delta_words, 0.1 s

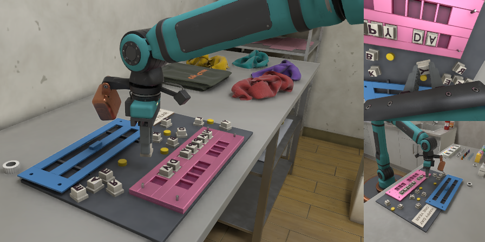R -69 361 677, 0 100 0, -9 0 -100, 22. Camera 437, 1 40 92, 100 -4 0

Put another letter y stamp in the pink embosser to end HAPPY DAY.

R right 13 near 25 ccw 27 close 22
